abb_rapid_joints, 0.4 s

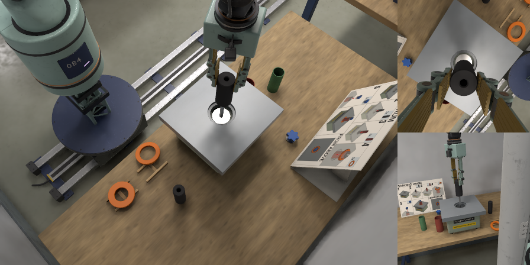R joints -15 27 109 0 44 78, 701 184 358, 0 0 -100, -89 -46 0, 49. Torso joints 155. Camera 995 -232 1113, -29 30 -91, 72 69 0
MoveAbsJ [-15.5,27.1,108.6,-0.3,44.4,78.3], vmax, fine, tool0;
g_MoveTo 48.6;
Set_torso [155.0];

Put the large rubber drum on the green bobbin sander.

MoveAbsJ [-15.4,31.1,111.6,-0.3,37.2,78.3], vmax, fine, tool0;
g_MoveTo 38.8;
